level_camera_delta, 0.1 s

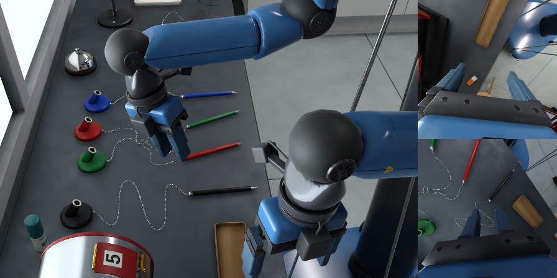R -68 645 673, 27 96 -1, 81 -24 -53, 34. L 102 572 379, -7 100 4, 95 6 32, 94. Camera 757, 0 68 74, 100 0 0

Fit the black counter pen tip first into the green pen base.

R515514494511530495500 L500500500
